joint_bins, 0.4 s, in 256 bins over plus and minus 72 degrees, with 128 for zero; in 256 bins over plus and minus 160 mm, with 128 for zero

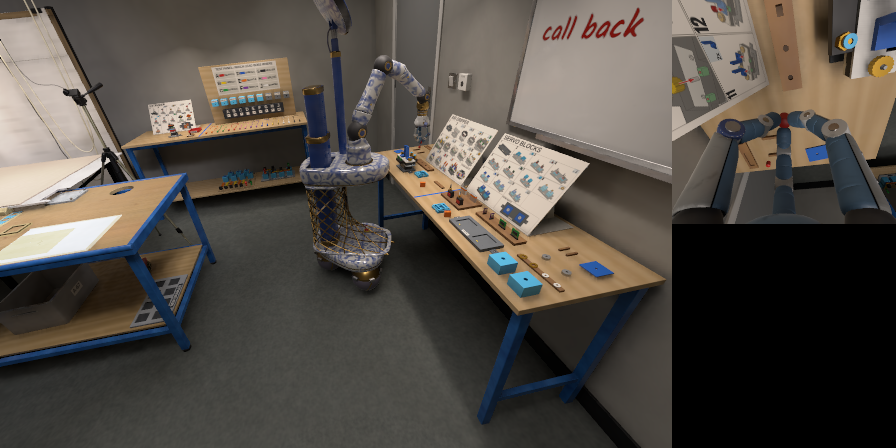R joints -38 23 0 107 1 48 -124, 409 273 851, 1 3 -100, -94 33 0, 10, tips 0 -13 146, 12 6 146, -11 6 146. Torso joints 429. Base. Camera 316 -1561 1392, -23 82 -53, 97 21 -9

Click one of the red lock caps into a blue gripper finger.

140 101 123 156 128 127 124 0 128 128 128 128 128 128 128 128 128 128 128 128 128
